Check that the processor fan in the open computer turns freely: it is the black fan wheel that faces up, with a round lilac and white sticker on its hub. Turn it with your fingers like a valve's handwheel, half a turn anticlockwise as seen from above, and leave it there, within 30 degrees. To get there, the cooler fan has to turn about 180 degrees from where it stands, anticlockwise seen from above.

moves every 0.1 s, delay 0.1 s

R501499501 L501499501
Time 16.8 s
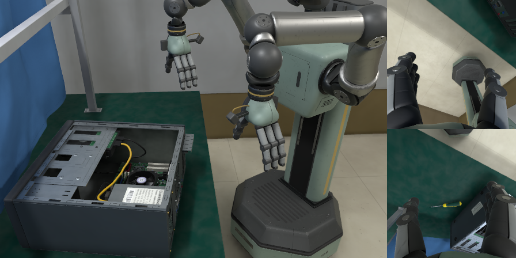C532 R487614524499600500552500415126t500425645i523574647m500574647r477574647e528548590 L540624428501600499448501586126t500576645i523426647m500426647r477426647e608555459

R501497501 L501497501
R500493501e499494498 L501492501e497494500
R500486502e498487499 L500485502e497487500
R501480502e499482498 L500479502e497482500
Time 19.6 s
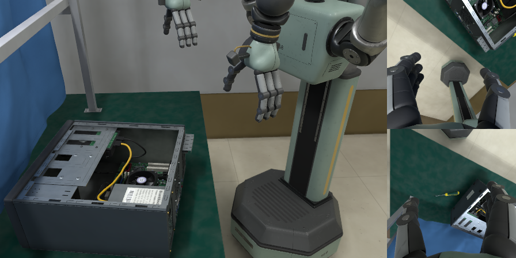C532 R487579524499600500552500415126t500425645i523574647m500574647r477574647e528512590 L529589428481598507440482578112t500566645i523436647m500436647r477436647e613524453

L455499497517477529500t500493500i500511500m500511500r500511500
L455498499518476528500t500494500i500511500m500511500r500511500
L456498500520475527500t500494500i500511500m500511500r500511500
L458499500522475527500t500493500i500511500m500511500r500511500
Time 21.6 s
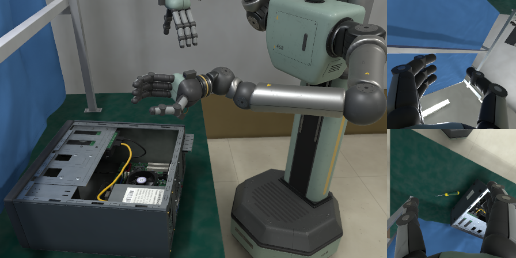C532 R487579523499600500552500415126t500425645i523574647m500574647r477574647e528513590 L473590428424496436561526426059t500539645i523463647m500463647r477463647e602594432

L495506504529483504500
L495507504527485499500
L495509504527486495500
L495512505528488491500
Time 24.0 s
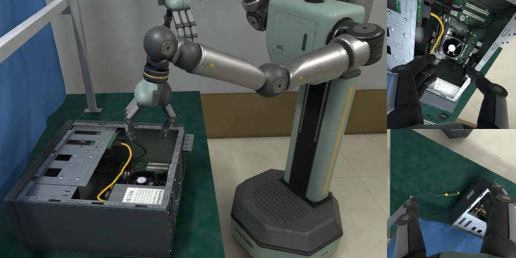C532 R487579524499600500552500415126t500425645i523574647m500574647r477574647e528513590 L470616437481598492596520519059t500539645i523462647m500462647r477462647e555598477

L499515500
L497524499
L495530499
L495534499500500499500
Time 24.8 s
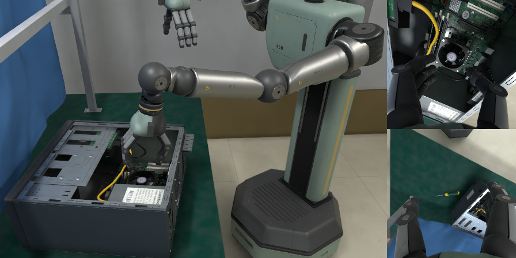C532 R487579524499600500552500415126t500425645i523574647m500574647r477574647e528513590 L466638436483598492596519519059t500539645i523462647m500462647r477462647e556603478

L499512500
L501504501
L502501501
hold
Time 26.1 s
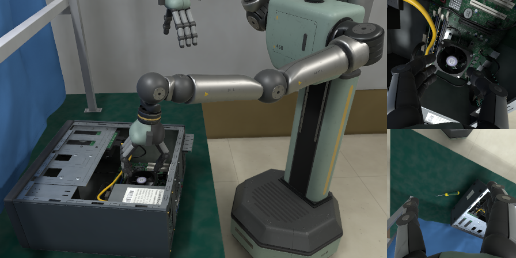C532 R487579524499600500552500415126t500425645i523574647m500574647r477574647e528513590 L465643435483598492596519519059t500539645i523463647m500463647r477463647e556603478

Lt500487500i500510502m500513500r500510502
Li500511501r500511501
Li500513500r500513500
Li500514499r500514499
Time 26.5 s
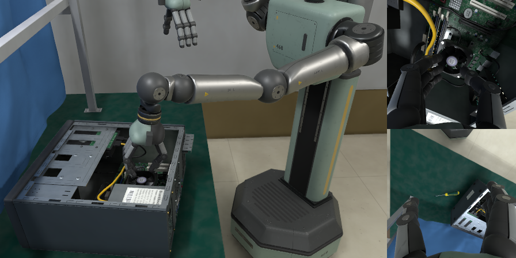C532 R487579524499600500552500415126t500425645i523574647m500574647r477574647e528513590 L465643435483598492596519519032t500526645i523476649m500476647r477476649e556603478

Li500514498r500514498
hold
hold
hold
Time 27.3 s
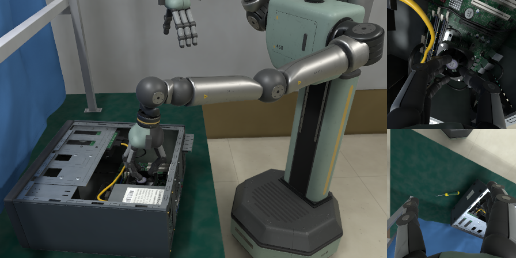C532 R487579524499600500552500415126t500425645i523574647m500574647r477574647e528513590 L464647435483598492596518519030t500525645i523492647m500477647r477492647e555603479

L500507501
L501504501500499500500
L502501501501494501500
L503499501502486501500
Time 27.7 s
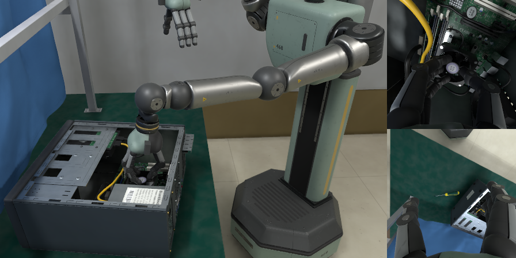C532 R487579524499600500552500415126t500425645i523574647m500574647r477574647e528513590 L463650435483598492596518521030t500525645i523492647m500477647r477492647e555601479

L503499501504476502500
L502498501505467503500e495483504
L503499502507460503500
L503499502508456503500e497481502
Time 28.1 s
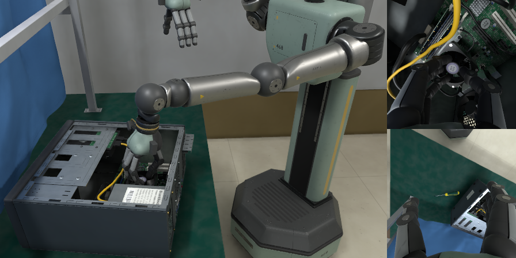C532 R487579524499600500552500415126t500425645i523574647m500574647r477574647e528512590 L463650435482598492579519558030t500525645i523492647m500477647r477492647e554599480

L503500502508454503500e499490499
L503500501507454503500e500495500
L504500501507454503500e500499500
L503498501508453504500e500498499
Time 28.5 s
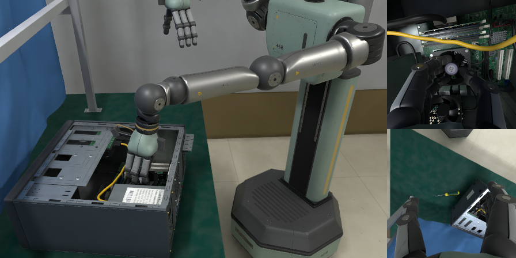C532 R487579524499600500552500415126t500425645i523574647m500574647r477574647e528512590 L463651435483598492514510599030t500525645i523492647m500477647r477492647e553594481

L503498501508453504500e500497498
L503498501508453504500e500498498
L504499502508453503500e501500500
L503499502508453503500e501499499
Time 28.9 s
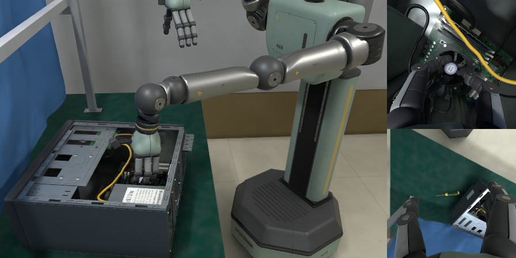C532 R487579524499600500552500415126t500425645i523574647m500574647r477574647e528512590 L463650435483598492454499589030t500525645i523492647m500477647r477492647e553594481

L503499501507453504500e499497499
L503499501507453504500e499498499
L503499502508454503500e501499498
L504500501508454503500e501499498
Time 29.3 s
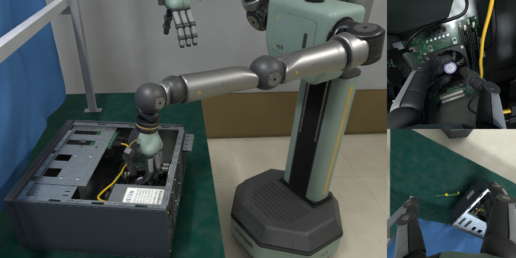C532 R487579524500600500552500415126t500425645i523574647m500574647r477574647e528513590 L463650435483598492405486529030t500525645i523492647m500478646r477492647e553594481

L504500501507460503500m500499501e500496499
L503500502506467503500m500497501e500498500
L503500502504477502500m500496502
L503500501502484501500m500494502
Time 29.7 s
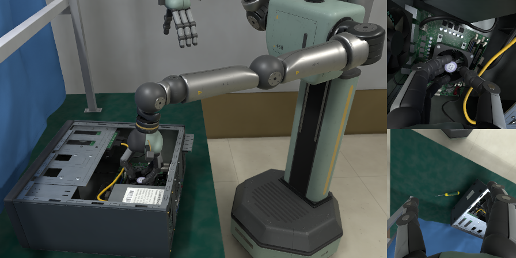C532 R487579524499600500552500415126t500425645i523574647m500574647r477574647e528513590 L463650435483598492404482478029t500525645i523492647m500479646r477492647e553593481

L503496501501492501500m500493502
L504493502m500492502
L504494502m500495501
Lm500502499
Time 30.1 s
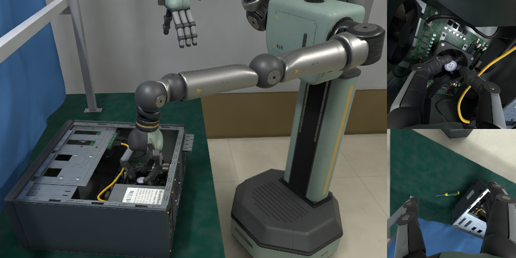C532 R486580524500600500552500415126t500425645i523574647m500574647r477574647e528513590 L463648435483598492406481471035t500525645i523492647m500472648r477492647e553593481

Lm500505499
hold
Lm500503499
Lm500502499
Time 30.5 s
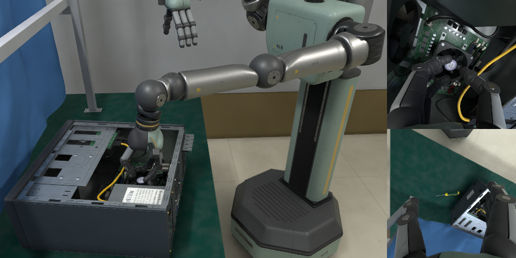C532 R487579524499600500552500415126t500425645i523574647m500574647r477574647e528512590 L463648435483598492406481471032t500525645i523492647m500476647r477492647e553593481

L504499502
hold
L504499502
hold
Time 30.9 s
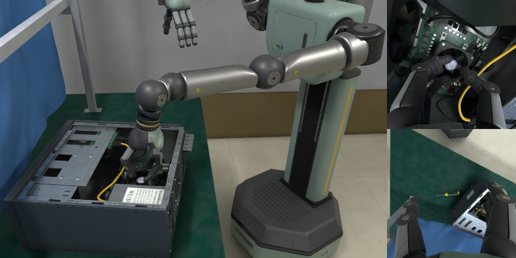C532 R487579524499600500552500415126t500425645i523574647m500574647r477574647e528512590 L464648435483598492406481471030t500525645i523492647m500477646r477492647e552594482

hold
L504491502t500496500i500489500m500503500r500489500
L506482503t500500499i500485500m500499500r500485500e500501500
L508470503t500504500i500483500m500496500r500483500e500499500
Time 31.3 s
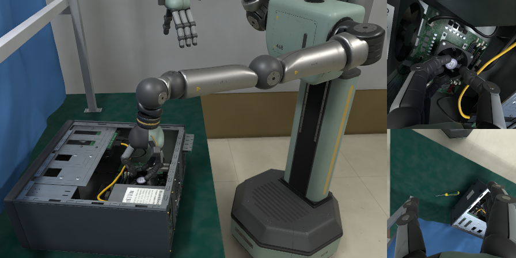C532 R487579524499600500552500415126t500425645i523574647m500574647r477574647e528512590 L464646436483598492406481471028t500524645i523488647m500478646r477488647e552594482

L510462503t500509500i500485500m500491500r500485500e500494499
L510456504t500511500i500487500m500489500r500487500e500490498
L510456504t500512500i500487500m500488500r500487500e500487496
L509461503t500513500i500487500m500488500r500487500e500484496
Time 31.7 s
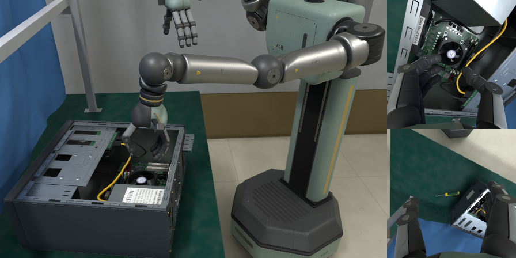C532 R487579524500600500552500415126t500425645i523574647m500574647r477574647e528512590 L467629437482598492406481471044t500531645i523470647m500470647r477470647e552594482

L508464503e500483497
L507474503e499487497
L505481502
L504492501
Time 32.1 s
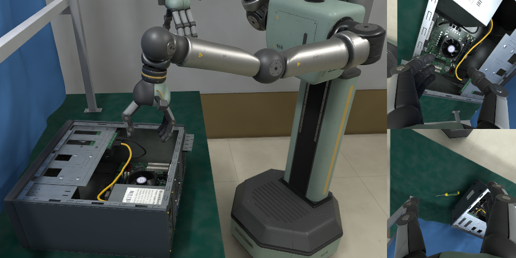C532 R487579524499600500552500415126t500425645i523574647m500574647r477574647e528512590 L469616438483598492406481471064t500541645i523460647m500460647r477460647e553589480

hold
hold
L502499501
hold
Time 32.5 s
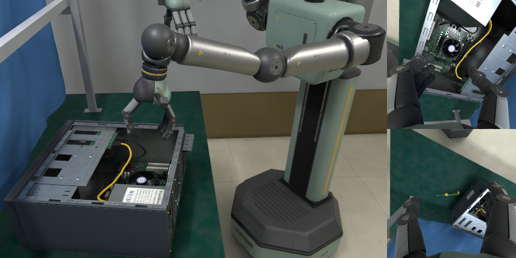C532 R487579524499600500552500415126t500425645i523574647m500574647r477574647e528512590 L470615438483598492406481471065t500542645i523459647m500460647r477459647e553588480

hold
hold
hold
hold
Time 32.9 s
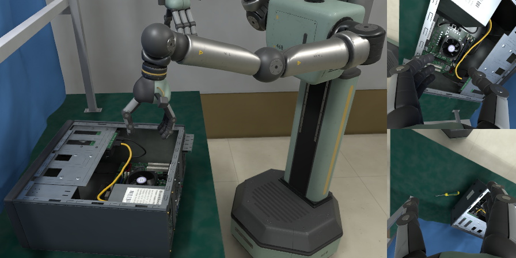C532 R487579524499600500552500415126t500425645i523574647m500574647r477574647e528512590 L470615438483598492406481471065t500542645i523459647m500460647r477459647e553588480

done
